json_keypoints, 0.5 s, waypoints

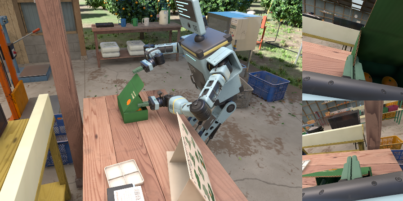R 563 -31 287, 93 20 -30, 21 -98 1, 1. L 573 161 127, 100 2 1, 2 -100 1, 2. Base. Camera 811 1361 835, -22 -85 -48, -97 25 0
{"right": {"points": [451.0, -55.2, 322.7, 560.8, -20.7, 287.1, 565.2, -41.1, 287.2]}, "left": {"points": [453.3, 158.2, 125.5, 573.5, 149.4, 127.0, 573.0, 171.9, 126.7]}, "base": [0.0, 0.0, 0.000]}

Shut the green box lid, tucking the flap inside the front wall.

{"right": {"points": [425.9, 10.8, 287.1, 532.6, 50.3, 246.7, 538.8, 25.6, 247.0]}, "left": {"points": [454.0, 159.3, 124.9, 574.3, 151.2, 125.1, 573.6, 174.4, 124.8]}, "base": [0.1, 0.1, 0.000]}
